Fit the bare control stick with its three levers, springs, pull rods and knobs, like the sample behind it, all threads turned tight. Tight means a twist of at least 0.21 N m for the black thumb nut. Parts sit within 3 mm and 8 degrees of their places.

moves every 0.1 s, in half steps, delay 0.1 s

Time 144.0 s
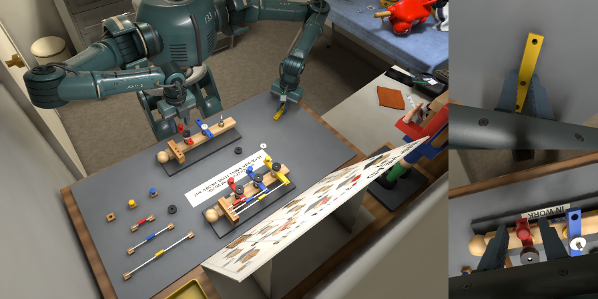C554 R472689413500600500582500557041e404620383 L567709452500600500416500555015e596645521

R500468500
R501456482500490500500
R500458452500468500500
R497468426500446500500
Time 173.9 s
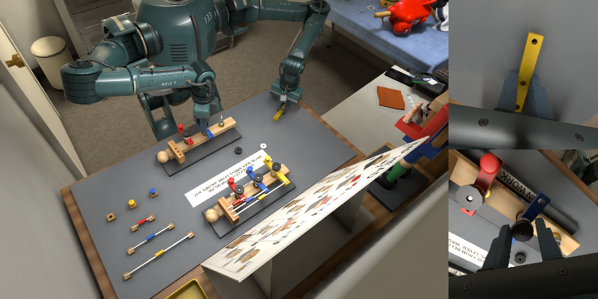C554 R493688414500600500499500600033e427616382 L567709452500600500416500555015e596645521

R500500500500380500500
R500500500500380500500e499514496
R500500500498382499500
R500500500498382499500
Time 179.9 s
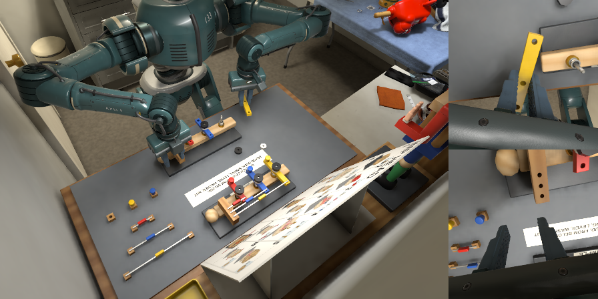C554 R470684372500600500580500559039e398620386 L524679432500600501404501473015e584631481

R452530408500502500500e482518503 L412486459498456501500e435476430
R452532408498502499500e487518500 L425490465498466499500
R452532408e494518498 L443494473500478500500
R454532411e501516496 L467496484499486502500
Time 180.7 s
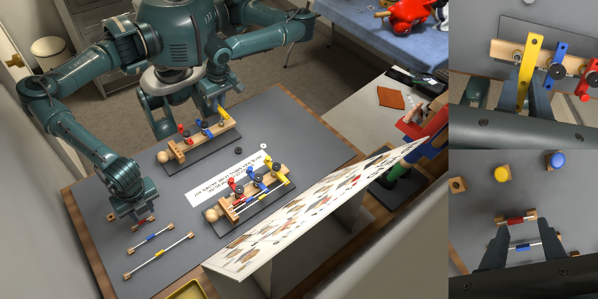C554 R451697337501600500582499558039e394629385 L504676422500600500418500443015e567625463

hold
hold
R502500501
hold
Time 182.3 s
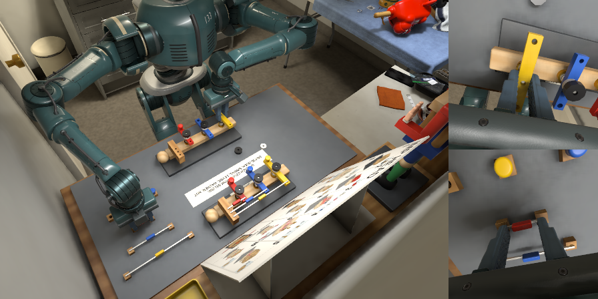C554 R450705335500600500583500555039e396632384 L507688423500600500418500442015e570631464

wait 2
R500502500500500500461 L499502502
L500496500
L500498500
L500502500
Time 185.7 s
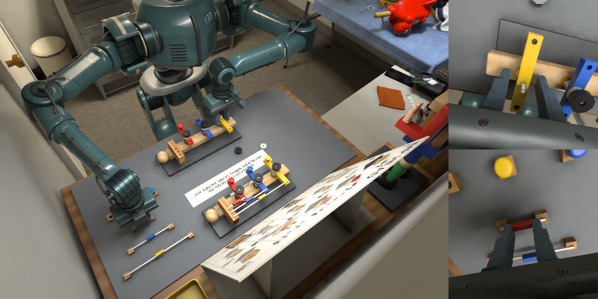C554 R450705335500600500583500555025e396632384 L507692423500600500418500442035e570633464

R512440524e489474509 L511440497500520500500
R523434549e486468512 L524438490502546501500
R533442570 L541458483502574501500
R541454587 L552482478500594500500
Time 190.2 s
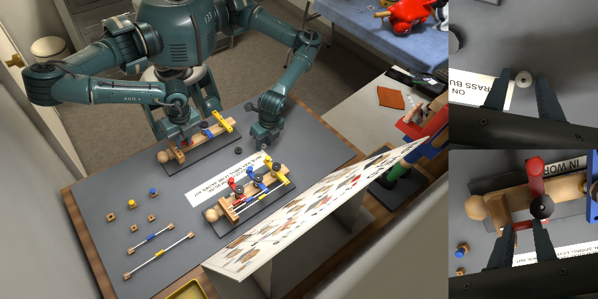C554 R476689394500600500582500557027e403618384 L545709408500600500582500557033e581649475

hold
hold
hold
R501498498 L499500502
R501482498 L494478505
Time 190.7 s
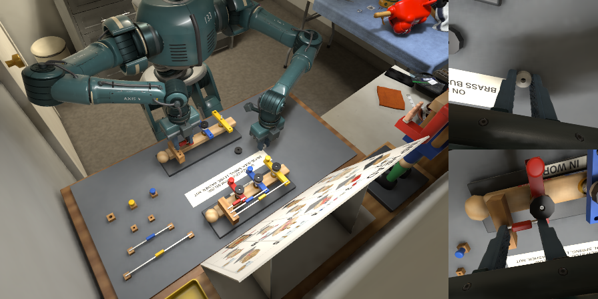C554 R476689394500600500582500557039e403618384 L545709408500600500582500557019e581649475

R499462496 L486450506
R493454475 L465428512
R486462448 L446422521
R479486423e477502508 L436424525
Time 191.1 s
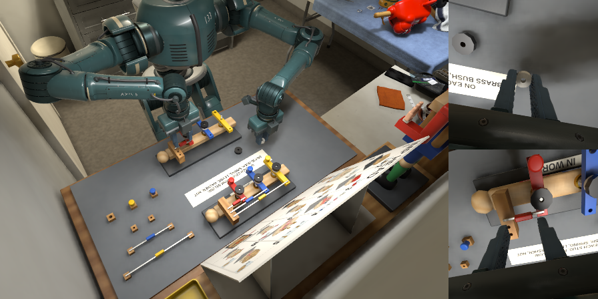C554 R476682392500600500582500557039e402617385 L542700410500600500582500557019e581645474

R476510407e480512502 L431424527e482454482
R475522401 L425430528
R475528403 L420438530
R475528403 L419456532
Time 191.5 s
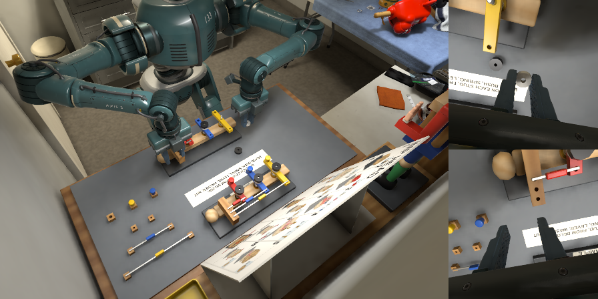C554 R471683374500600501582499557039e397620386 L527684415500600500582500557019e578636471

R475526403 L422472531
R475528403 L434482524500500500500
R477528403e519508491 L453488517
R477526403 L476496510
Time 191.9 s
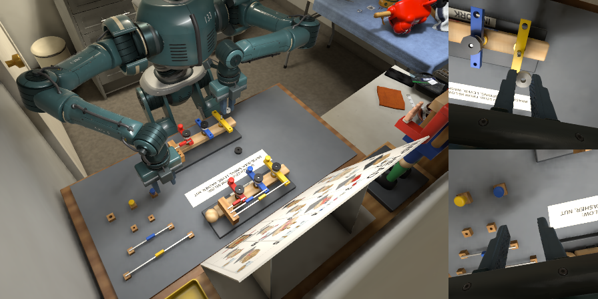C554 R465688353500600501582499557039e398624384 L510676421500600500582500557019e571631465

R477526403 L493500504
R478528408
R481530417
R487530440
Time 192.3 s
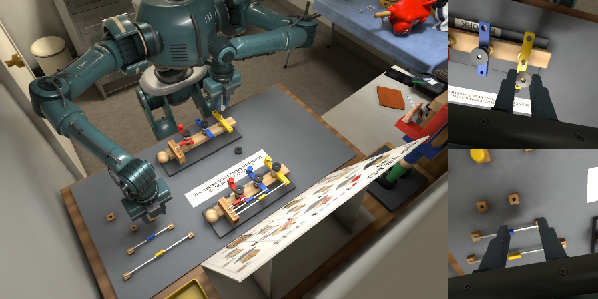C554 R461694335500600501582499557039e405627381 L507676423500600500582500557019e570631463

R493530462
R499520483
hold
hold
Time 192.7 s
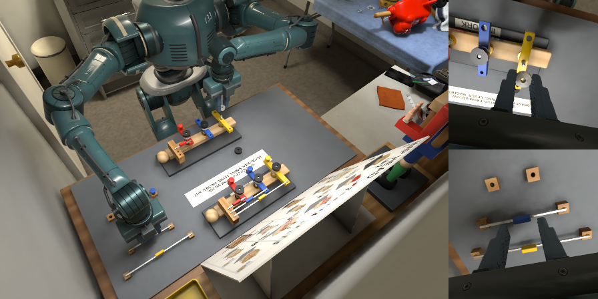C554 R458700324500600501582500557039e410631379 L507676423500600500582500557019e570631464

hold
R498510499 L500514500
R498518499500504500500 L499528502
R498522499 L497534503
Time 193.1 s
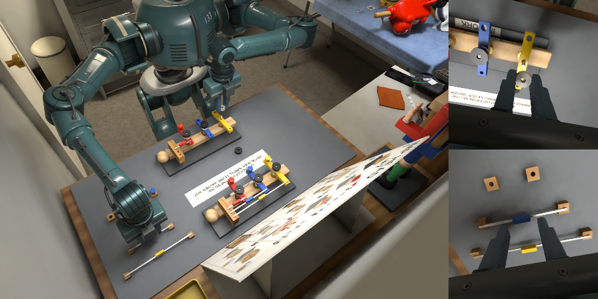C554 R458700323500600500582500557039e410632379 L507676423500600500582500557019e570631463

R500520500 L498534501
R500514500 L499532502
R500510500 L500532500
L500526500
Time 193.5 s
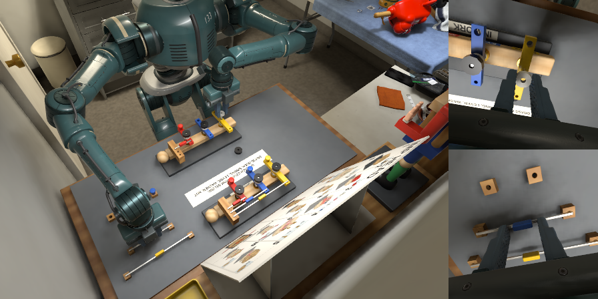C554 R458705323500600500583500556039e410633379 L507684423500600500582500557019e570635463

L500520500
L500516500
L500512500
hold
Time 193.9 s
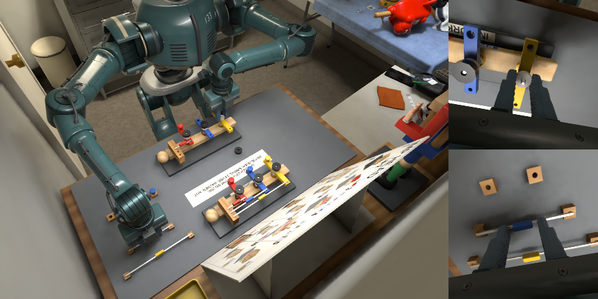C554 R458705323500600500583500556039e410634379 L507689423500600500582500557019e571637463

hold
hold
R500504500500500500461 L500500500500500500514
hold
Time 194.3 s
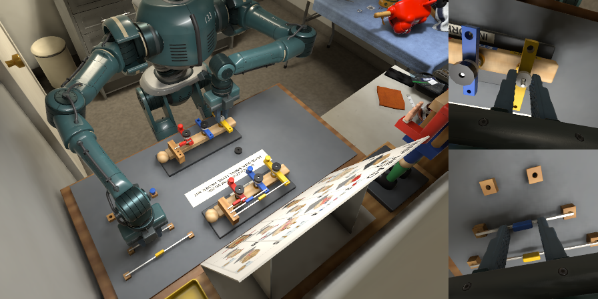C554 R458705323500600500583500556039e410634379 L507690423500600500582500557019e571638463

hold
hold
R500502500
R500486500 L501484498
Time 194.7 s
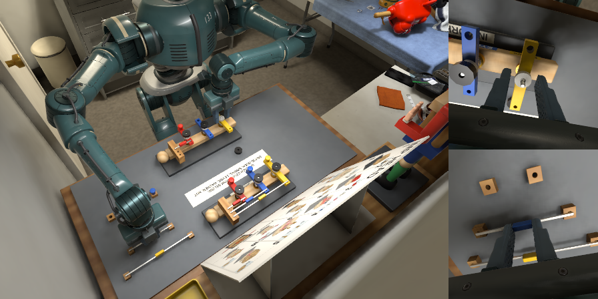C554 R458705323500600500583500556025e410634379 L507690423500600500582500557033e571638463

R501464502e497478503 L502462499
R508442521e488466507 L524448503
R518430545e476462512 L556448508
R527438569e469468514 L581462514
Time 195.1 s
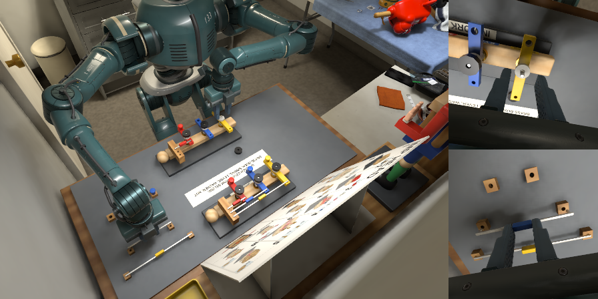C554 R458700324500600500583500556025e409630380 L507684423500600500582500557033e572634465

R535452586e471472514 L595478516
R538464597e475476513 L602486516
R540464597e484480510 L596488514
R540464597e493478508 L578490511
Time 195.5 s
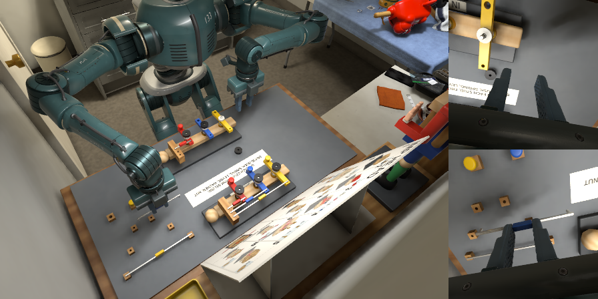C554 R465687342500600499583500556025e403623383 L528677426500600500582500557033e583633478

R539466599e498476508 L556494508
R539468599e507474506 L530496505
R541470600
R541474600502498501500 L502500501
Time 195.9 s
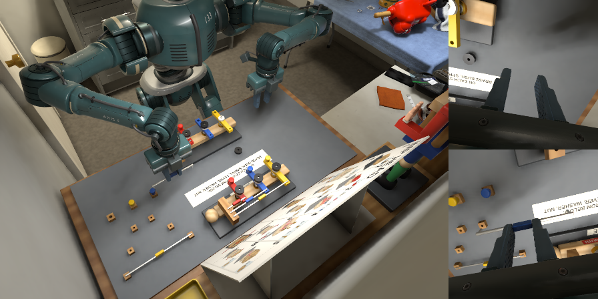C554 R474680363500600499583500556025e402618385 L541675428500600500582501557033e588633486

R541480600
R540492596e534476500
R536504590e537476501
R527516569
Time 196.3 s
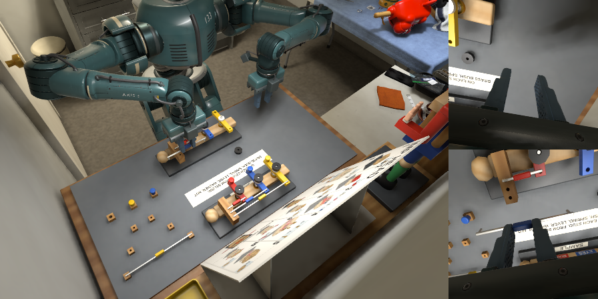C554 R482676384500600499583501556025e408613385 L541675428500600500582500557033e588633486

R518524543
R509518519
R503508505
hold
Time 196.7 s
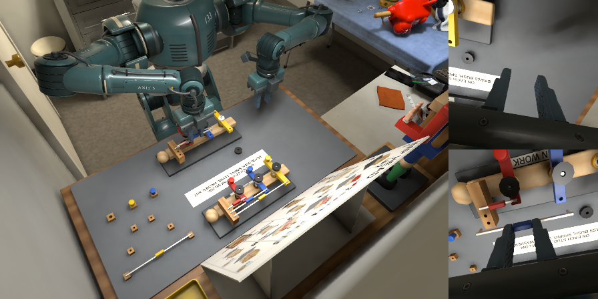C554 R487679394500600500583501556025e414612384 L541675428500600500582500557033e588633486

hold
hold
R499504502
R497508503
R496510505
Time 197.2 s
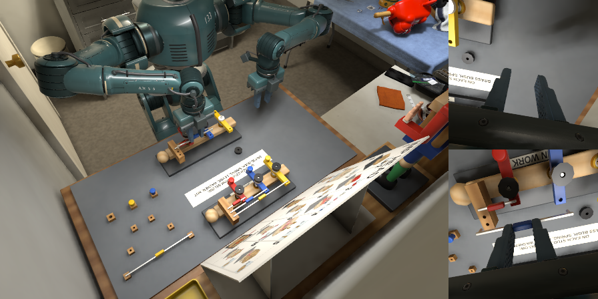C554 R487680395500600500583500557025e414612384 L541675428500600500582500557033e588633486

R496510505
R496510505
R497510503
R497510503
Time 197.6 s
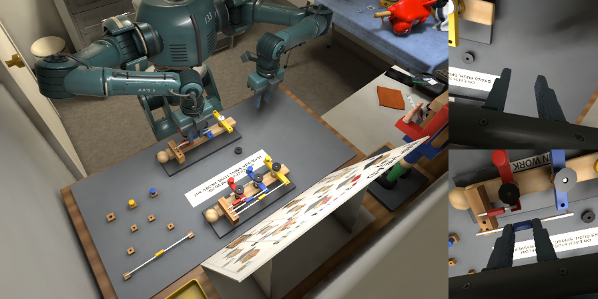C554 R486682396500600500583500556025e413613384 L541675428500600500582500557033e588633486

R497510503
R499512502
R500512500
R500512500
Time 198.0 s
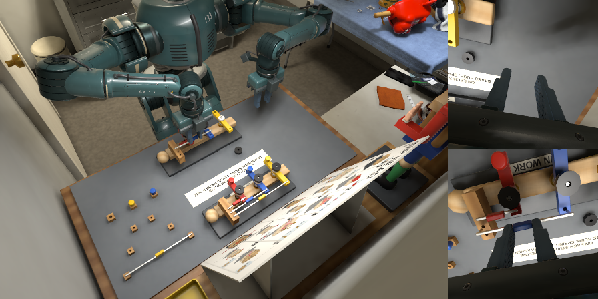C554 R485685396500600500582500557025e413614384 L541675428500600500582500557033e588633486

R500512500
R500512500
R500510500
R500510500
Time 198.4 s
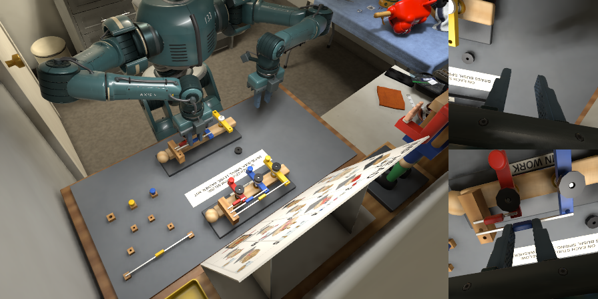C554 R485687396500600500582500557025e414615383 L541675428500600500582500557033e588633486

R500512500
hold
hold
R500502500500502500513
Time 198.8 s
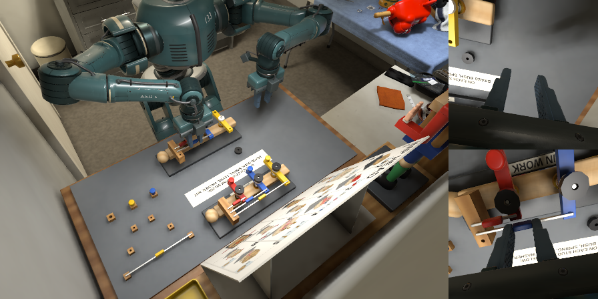C554 R485689396500600500583500557025e414616383 L541675428500600500582500557033e588633486

hold
hold
hold
R498500499
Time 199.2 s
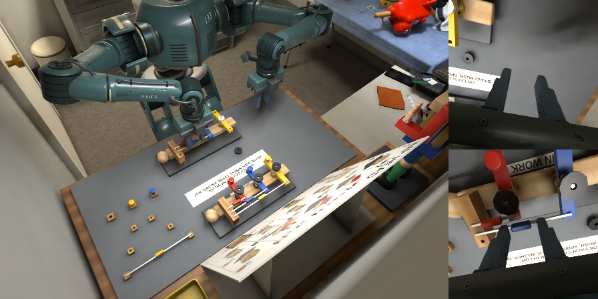C554 R486689396500600500583500556038e414616383 L541675428500600500582500557033e588633486

R498484499
R499464498e491482508
R485452481e472486510
R466454459e448496512
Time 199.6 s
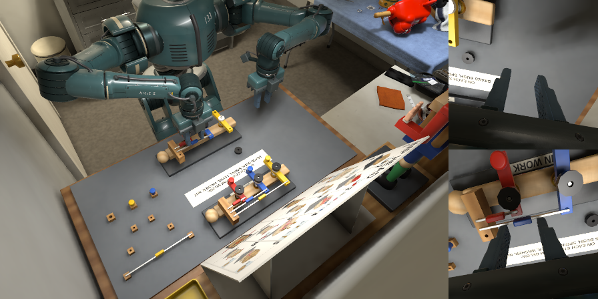C554 R485684396500600500583500556038e413614383 L541675428500600500582500557033e588633486

R447476438501498498500e436512512
R438500429
R435516424
R436526427
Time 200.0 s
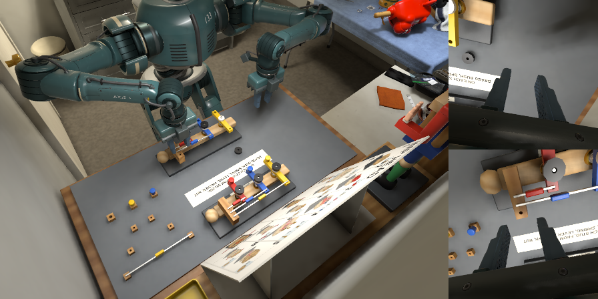C554 R474680383501600500583499557038e400616386 L541675428500600500582500557033e588633486

R438536427
R442544430499498502500e459530511
R446550436e470522510
R452552444
